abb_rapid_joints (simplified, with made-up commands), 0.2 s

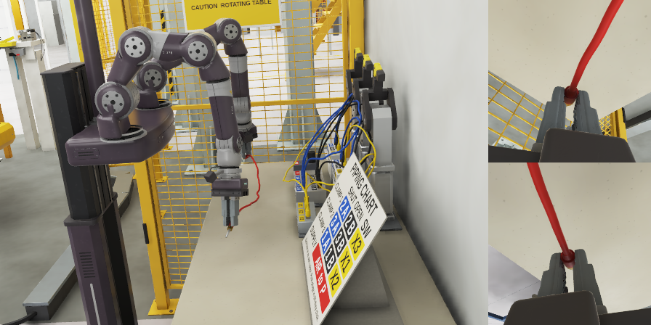R joints -3 30 56 90 -68 19 0, 347 -242 83, -4 -31 -95, 94 -34 7, 13. L joints 25 61 1 119 -113 17 26, 353 391 85, -2 29 -96, -88 -46 -12, 13. Torso joints 876. Base. Camera 521 -1586 702, -8 95 -31, 99 6 -8
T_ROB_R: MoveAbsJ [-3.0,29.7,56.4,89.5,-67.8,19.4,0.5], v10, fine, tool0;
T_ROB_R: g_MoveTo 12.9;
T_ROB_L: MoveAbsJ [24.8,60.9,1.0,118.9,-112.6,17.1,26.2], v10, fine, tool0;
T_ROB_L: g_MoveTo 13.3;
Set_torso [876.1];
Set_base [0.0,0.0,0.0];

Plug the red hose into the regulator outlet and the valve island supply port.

T_ROB_R: MoveAbsJ [-1.6,30.2,51.5,93.2,-61.7,14.1,-2.3], v100, fine, tool0;
T_ROB_R: g_MoveTo 0.2;
T_ROB_L: MoveAbsJ [28.8,59.5,0.1,117.7,-111.9,10.0,27.4], v80, fine, tool0;
T_ROB_L: g_MoveTo 0.0;
Set_base [-0.1,0.1,0.0];
